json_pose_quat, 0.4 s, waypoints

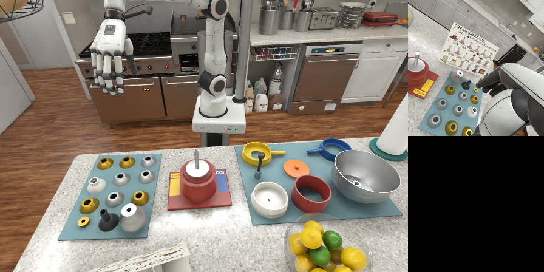R 431 -292 1302, 0 0 -100, 100 0 0, 136, tips 21 -15 175, 30 148 177, 6 149 178, -18 149 173, -40 147 146. Base. Camera 1152 64 1653, -76 -9 -64, -9 100 -3
{"arm": {"position": [0.431, -0.292, 1.302], "rotation": [0.000, 0.707, 0.707, 0.001], "gripper": 0.136, "thumb": [0.021, -0.015, 0.175], "index": [0.030, 0.148, 0.177], "middle": [0.006, 0.149, 0.178], "ring": [-0.018, 0.149, 0.173], "little": [-0.040, 0.147, 0.146]}, "base": [0.000, 0.000, 0.000]}

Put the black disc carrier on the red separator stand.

{"arm": {"position": [0.516, -0.300, 1.263], "rotation": [0.000, 0.699, 0.715, 0.002], "gripper": 0.107, "thumb": [0.021, 0.005, 0.176], "index": [0.030, 0.134, 0.178], "middle": [0.006, 0.129, 0.178], "ring": [-0.018, 0.130, 0.173], "little": [-0.039, 0.135, 0.152]}}
